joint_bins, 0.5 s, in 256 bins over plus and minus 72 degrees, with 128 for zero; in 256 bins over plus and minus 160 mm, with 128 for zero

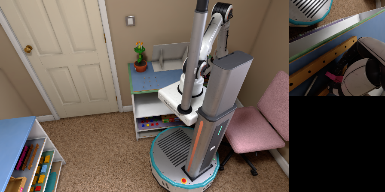R joints 73 38 117 34 43 143, 294 -442 790, 37 -46 -80, 17 89 -43, 9, tips 21 45 177, 23 88 178, 7 62 106, -14 57 93, -31 55 85. Torso joints 576. Base. Camera -574 730 1766, 64 -37 -67, -53 -85 -4

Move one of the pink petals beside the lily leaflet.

128 128 128 128 128 128 3 128 133 128 129 125 128 127 128 128 128 128 128 128 128 128 128 128 128 128
